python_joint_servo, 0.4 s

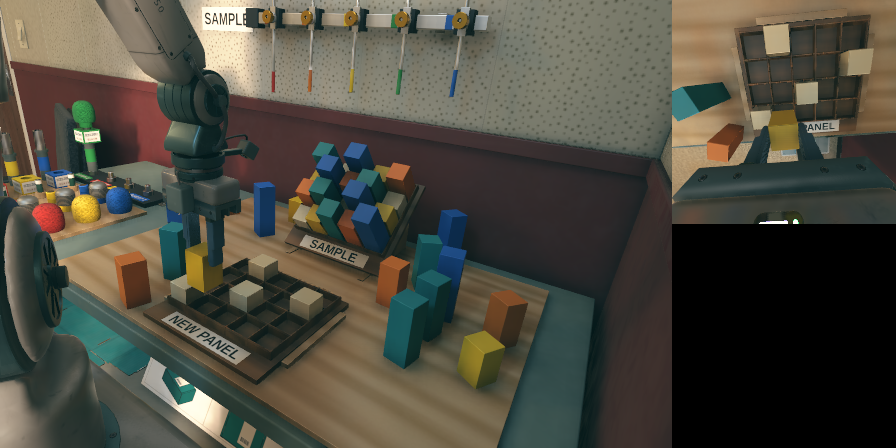R joints -60 15 -41 135 18 34 5, 371 134 122, 1 0 -100, 1 -100 0, 37. Torso joints 525. Base. Camera 10 -317 408, 79 49 -38, 55 -83 7
arm.servo_j([-1.054, 0.265, -0.712, 2.360, 0.313, 0.593, 0.094])
arm.gripper.move(0.037)
torso.move(0.525)
base.move(0.000, 0.000, 0.000)

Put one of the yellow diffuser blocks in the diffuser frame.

arm.servo_j([-0.941, 0.372, -0.599, 2.387, 0.458, 0.480, -0.034])
arm.gripper.move(0.022)
